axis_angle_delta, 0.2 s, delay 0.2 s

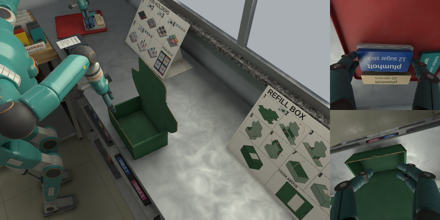R 417 -319 181, 23 1 -97, 0 100 1, 52, tips 0 -35 145, 12 35 146, -12 34 147. L 494 604 39, 13 -1 -99, 9 100 0, 122, tips 0 70 146, 12 -69 147, -12 -69 147. Base. Camera 318 -1120 948, 26 65 -72, 93 -38 0

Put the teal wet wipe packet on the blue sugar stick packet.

right gripper: 5.3; thumb: 0.0 0.0 0.0; index: 0.0 0.0 0.1; middle: 0.0 0.0 -0.1
left position: 0.0 0.0 1.0; gripper: 12.4; thumb: 0.0 0.1 -0.1; index: 0.0 -0.1 -0.1; middle: 0.0 -0.1 0.0
base: 0.0 0.0 0.0
